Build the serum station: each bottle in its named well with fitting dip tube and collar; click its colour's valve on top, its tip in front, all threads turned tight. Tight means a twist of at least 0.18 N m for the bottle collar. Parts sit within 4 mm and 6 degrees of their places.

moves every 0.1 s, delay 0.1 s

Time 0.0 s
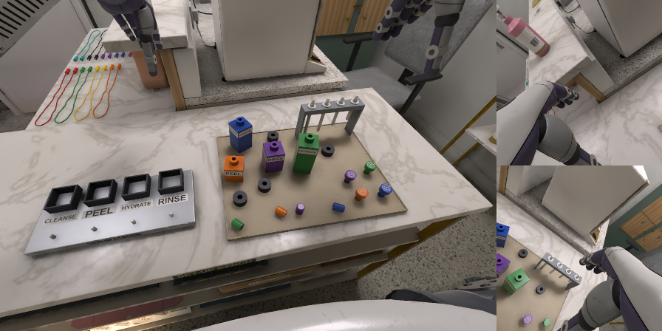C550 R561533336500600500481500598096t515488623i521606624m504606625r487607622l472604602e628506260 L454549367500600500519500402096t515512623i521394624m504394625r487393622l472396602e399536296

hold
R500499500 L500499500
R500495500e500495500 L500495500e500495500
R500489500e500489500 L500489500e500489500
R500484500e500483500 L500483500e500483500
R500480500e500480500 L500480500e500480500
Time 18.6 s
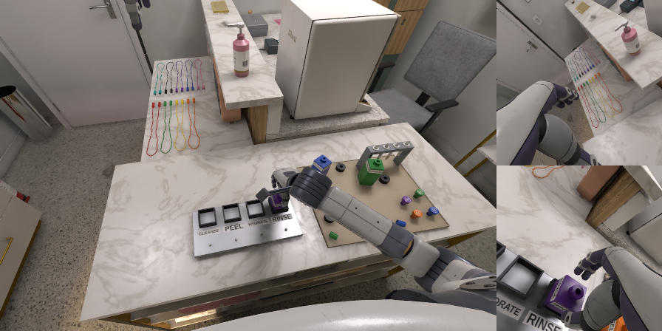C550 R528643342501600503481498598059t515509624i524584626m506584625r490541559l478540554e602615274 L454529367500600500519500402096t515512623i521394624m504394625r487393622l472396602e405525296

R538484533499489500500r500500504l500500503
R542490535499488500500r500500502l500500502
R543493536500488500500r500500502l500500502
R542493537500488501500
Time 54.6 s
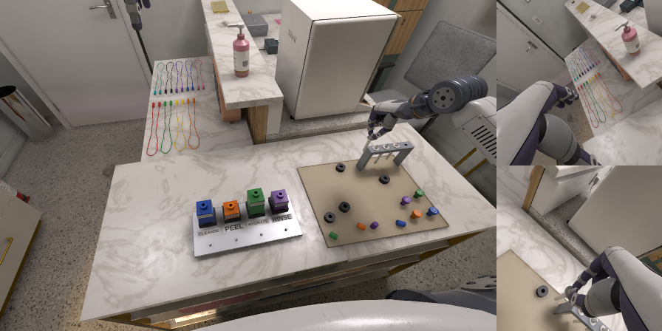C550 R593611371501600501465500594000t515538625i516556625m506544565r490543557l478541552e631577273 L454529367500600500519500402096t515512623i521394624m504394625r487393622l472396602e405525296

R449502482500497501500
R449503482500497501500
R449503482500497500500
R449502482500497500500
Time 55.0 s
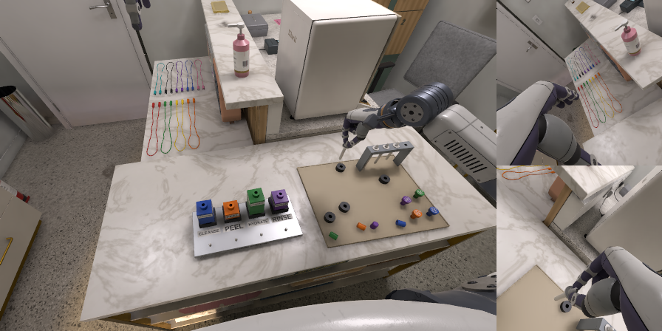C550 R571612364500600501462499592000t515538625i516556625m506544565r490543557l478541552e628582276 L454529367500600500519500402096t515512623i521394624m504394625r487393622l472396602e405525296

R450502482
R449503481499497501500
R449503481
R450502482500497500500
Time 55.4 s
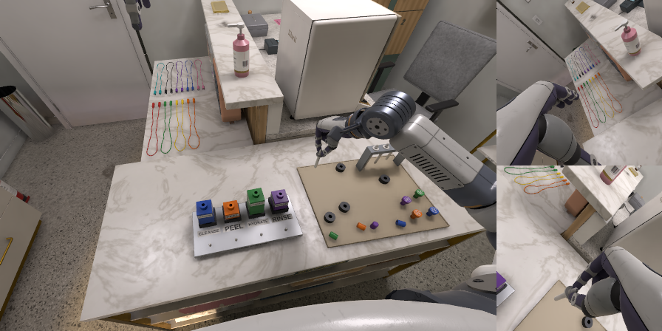C550 R553613357500600501459499591000t515538625i516556625m506544565r490543557l478541552e623589281 L454529367500600500519500402096t515512623i521394624m504394625r487393622l472396602e405525296

R449502482500497500500
R449502482500497500500
R448502482500497500500
R449502482500497500500
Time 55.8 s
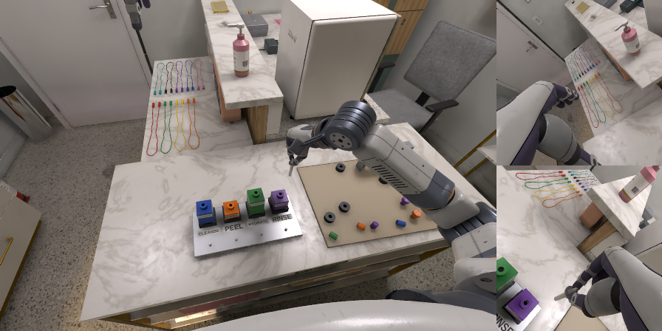C550 R529613349500600501455499589000t515538625i516556625m506544565r490543557l478541552e607600291 L454529367500600500519500402096t515512623i521394624m504394625r487393622l472396602e405525296

R450502481
R450502481500498500500
R449502482500497500500
R449503482500497500500
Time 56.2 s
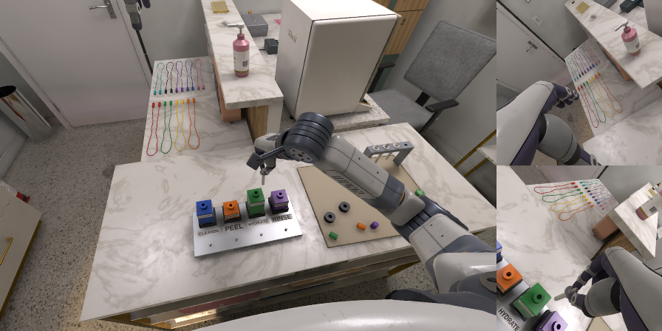C550 R508614341500600501452499588000t515538625i516556625m506544565r490543557l478541552e590607299 L454529367500600500519500402096t515512623i521394624m504394625r487393622l472396602e405525296

R451505482500497500500
R457516484
R466527488500498500500
R481531493
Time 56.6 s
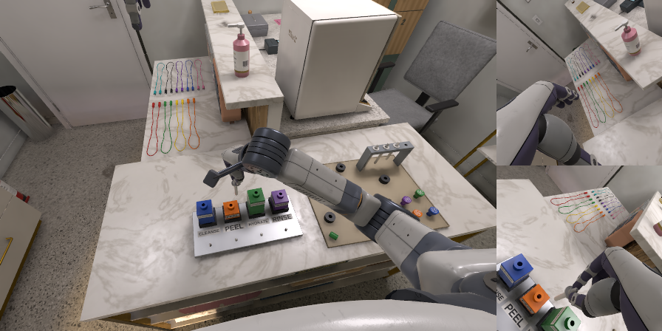C550 R492619336501600501449499586000t515538625i516556625m506544565r490543557l478541552e578610302 L454529367500600500519500402096t515512623i521394624m504394625r487393622l472396602e405525296

R494527497
R501517499
hold
hold
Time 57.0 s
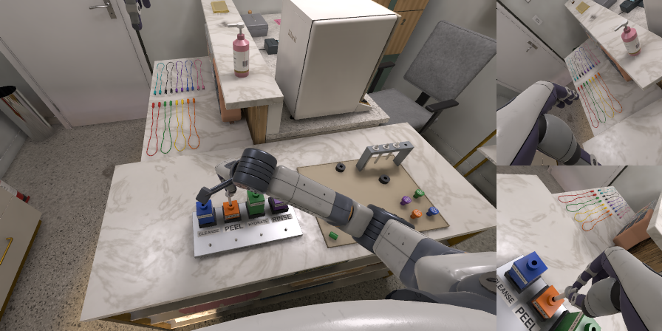C550 R489628334500600501448499586000t515538625i516556625m506544565r490543557l478541552e576614298 L454529367500600500519500402096t515512623i521394624m504394625r487393622l472396602e405525296

hold
R500504501
R500509501
R500512501
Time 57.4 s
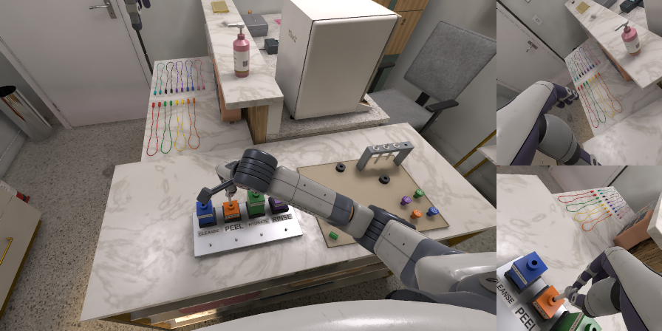C550 R489629335500600501448499586000t515538625i516556625m506544565r490543557l478541552e576614298 L454529367500600500519500402096t515512623i521394624m504394625r487393622l472396602e405525296

R500511500
R500506500
hold
R500500500
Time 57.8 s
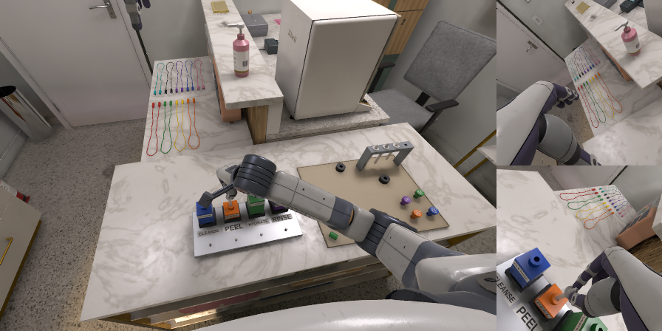C550 R489632335500600501448499586000t515538625i516556625m506544565r490543557l478541552e577615296 L454529367500600500519500402096t515512623i521394624m504394625r487393622l472396602e405525296

hold
R500501500
R501507500500500501500
R501515499
R501520499500500501500
R501521500
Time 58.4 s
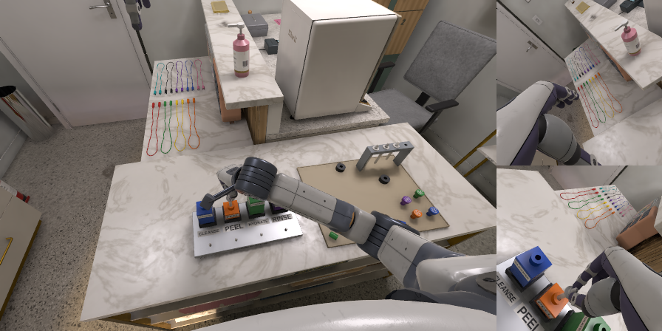C550 R489636334499600501448499586000t515538625i516556625m506544565r490543557l478541552e579617293 L454529367500600500519500402096t515512623i521394624m504394625r487393622l472396602e405525296

R501520500
R500516500t500505498i501495498
R499510500t500502499i500498499
Rt500499500i500501500
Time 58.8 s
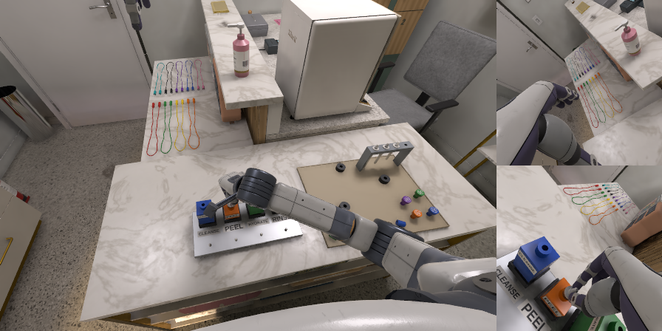C550 R489644335499600501448499586000t515538624i516557625m506544565r490543557l478541552e580618290 L454529367500600500519500402096t515512623i521394624m504394625r487393622l472396602e405525296

Rt500497500i499503500
Rt500495500i499505500
Rt501492500i499507500m500499503r500500503l500499503
Rt501495500i500504500m500498504r500500504
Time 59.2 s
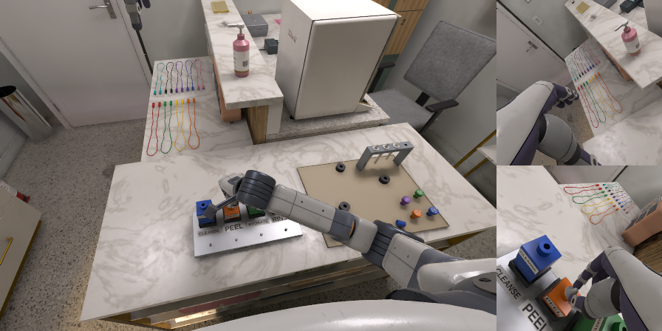C550 R489644335499600501448498586002t514535624i516559625m506544565r490543557l478541552e580618290 L454529367500600500519500402096t515512623i521394624m504394625r487393622l472396602e405525296

Ri500502500m500499507r500500504
Rr500497504l500500502
Rm500501504r500498504
Rm500500502l500500502
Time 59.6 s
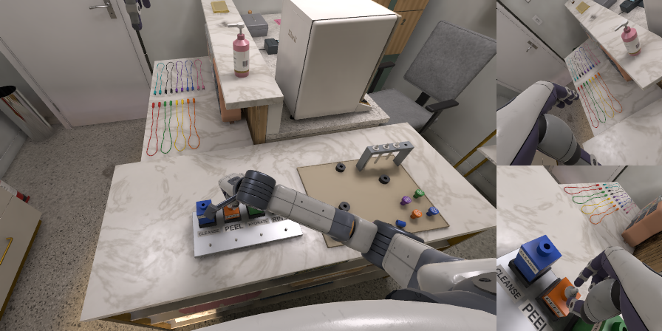C550 R489644335499600501448498586008t515530624i516564625m507543572r490541563l478540556e580618290 L454529367500600500519500402096t515512623i521394624m504394625r487393622l472396602e405525296

Rm500500502r500500502
Rr500500502l500500502
R501498500m500501501
R501485500l501499502
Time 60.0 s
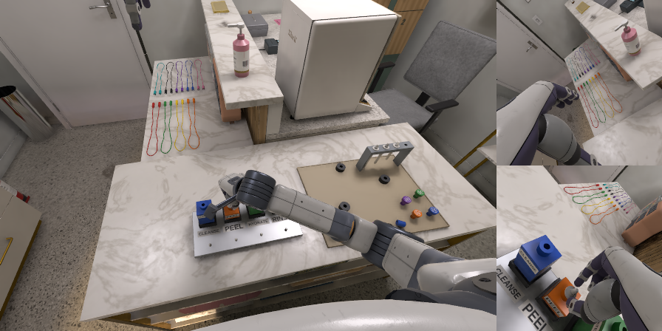C550 R489644335499600501448498586008t515530624i516564625m507543574r490540566l478540558e580618290 L454529367500600500519500402096t515512623i521394624m504394625r487393622l472396602e405525296

R503470502e500492513
R514462506e508487515
R528464511e520483512
R542475515
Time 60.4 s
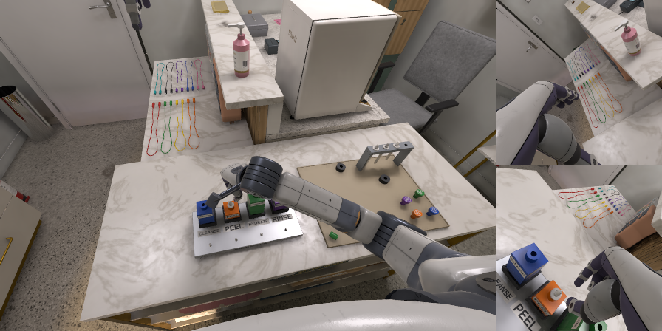C550 R493632336499600501448498586009t515530624i516564625m507544574r490540566l479539559e581615294 L454529367500600500519500402096t515512623i521394624m504394625r487393622l472396602e405525296

R550486519
R554494520
R553496520
R552497520
